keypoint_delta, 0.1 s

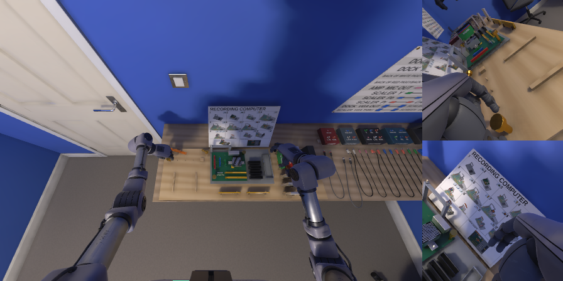R 331 680 212, 0 100 0, -26 0 97, 62, tips 15 8 124, 24 85 125, 5 85 125, -11 40 66, -27 38 59. L -276 871 267, 0 100 1, -100 0 -1, 22, tips 15 -21 124, 23 -72 126, 5 -44 75, -11 -40 66, -27 -38 60. Base. Head 0 66. Camera 926, 0 91 41, 100 0 0

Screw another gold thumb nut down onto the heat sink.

R500500500499500504501500496t500500500i500500500m500500500r500500500l500500500 L500500500506500500495500500t500495500i499505500m500499499r500501499l500499499 B500500500
